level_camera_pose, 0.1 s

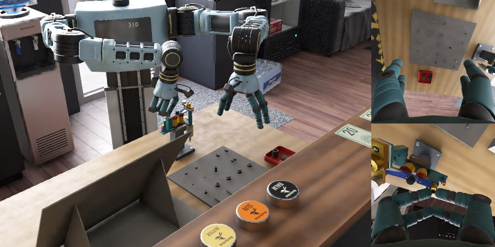R -96 666 1240, -18 98 8, -40 0 -92, 4, tips 19 -9 108, 19 11 108, -19 6 107, -19 -6 107. L 146 579 1065, 0 100 0, -79 0 62, 112, tips 18 66 131, 19 -66 131, -19 -66 131, -19 66 131. Base. Camera 1639, -1 49 87, 100 3 0
R476666560482598508460500408004t500500500i500500500m500500500r500500500 L536645516500600500421500562112t500500500i500500500m500500500r500500500 B500500500

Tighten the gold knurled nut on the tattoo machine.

R478667563491598518412500453000t500504498i500494497m500496497r500504497 Lr500499500
